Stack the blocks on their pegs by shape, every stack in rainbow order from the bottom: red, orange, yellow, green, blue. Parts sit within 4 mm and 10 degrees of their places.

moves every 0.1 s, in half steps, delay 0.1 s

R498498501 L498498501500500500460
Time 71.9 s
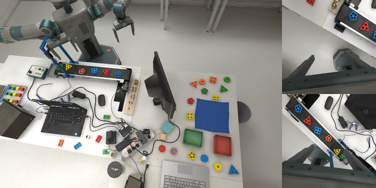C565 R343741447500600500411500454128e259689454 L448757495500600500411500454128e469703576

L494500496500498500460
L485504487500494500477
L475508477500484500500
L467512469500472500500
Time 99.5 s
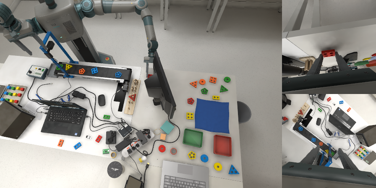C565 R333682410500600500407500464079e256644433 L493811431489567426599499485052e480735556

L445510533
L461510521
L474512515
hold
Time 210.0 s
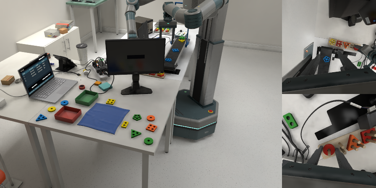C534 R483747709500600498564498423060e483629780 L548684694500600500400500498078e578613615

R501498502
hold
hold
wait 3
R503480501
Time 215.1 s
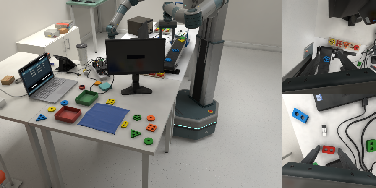C534 R434750773500600500580500439072e480629822 L548684694500600500400500499078e578613615

R502498499500500500490
R502498499500500500490
R503498501500500500490
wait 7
R504498502
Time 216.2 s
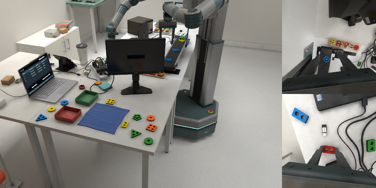C534 R434750773500600500580500439051e480629821 L548684694500600500400500498078e578613615

hold
hold
hold
R502480499
R502460499500502500500
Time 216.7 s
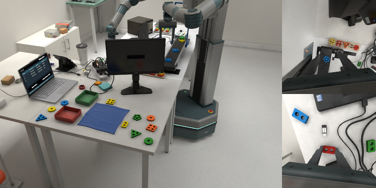C534 R434750773500600500580500439051e480629822 L548684694500600500400500498078e578613615

R504426495500512500500e490448517
R512404489500522500500
R524390474500532500500
R540394459502538499500
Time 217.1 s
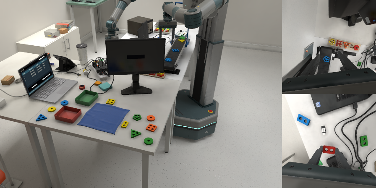C534 R435737772500600500574500433051e478621825 L548684694500600500400500498078e578613615

R557420437502542499500
R570450421501544497500
R579478413501544497500
R579492410499544498500e490494442
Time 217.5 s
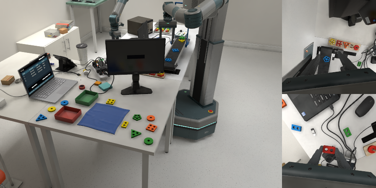C534 R444725761500600500555500416051e477611826 L548684694500600500400500498078e578613615

R578496411500544500500
R577496414500546500500
R577496414500546500500
R576498412499544498500
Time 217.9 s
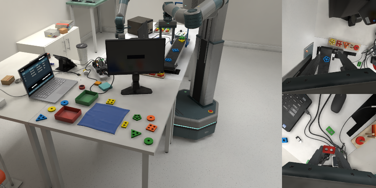C534 R458724746500600500530500405051e475610817 L548684694500600500400500498078e578613615

R578498411499544498500
R579498413499544498500
R582498411500546500500e504512420
R581498409500546500500e507512411
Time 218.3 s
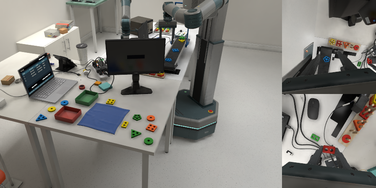C534 R471724731501600500503499400051e475612805 L548684694500600500400500499078e578613615

R585498404500544500500e511514406
R585500404499542498500e515518405
R581506406499538498500
R574514416500532500500
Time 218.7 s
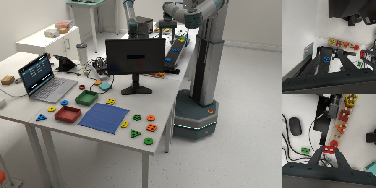C534 R486724714501600499477500403051e477613790 L548684694500600500400500498078e578613615

R557528437498520501500
R536538461498510501500
R519536482
R508530494
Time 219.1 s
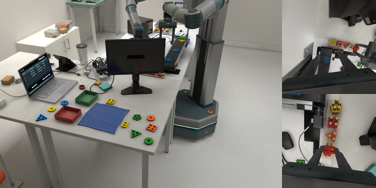C534 R495730704501600499465500406051e481619777 L548684694500600500400500499078e578613615

hold
hold
R501500502
hold
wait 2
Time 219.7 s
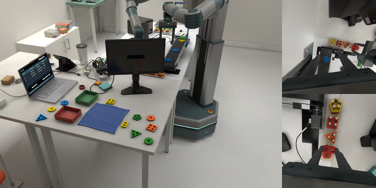C534 R495733703501600499465499406051e482622776 L548684694500600500400500498078e578613615

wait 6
R499498503
hold
hold
hold
hold
R503500501
R503502501500502500500
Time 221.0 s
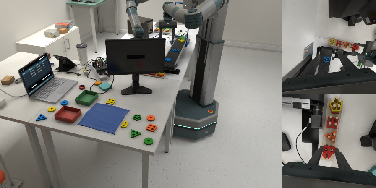C534 R495733703501600499465499406051e482622776 L548684694500600500400500498078e578613615

R504506502
R501508502
R501512502
R501512502
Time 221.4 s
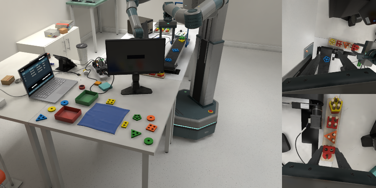C534 R495734703501600499465499407051e482623776 L548684694500600500400500498078e578613615

R501512502
R501512502
R502512503
R502514503
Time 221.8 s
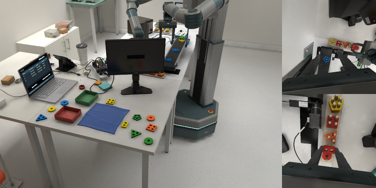C534 R495737703501600499465499406051e483624776 L548684694500600500400500498078e578613615

R501512502
R501512502
R502512499
R503512501
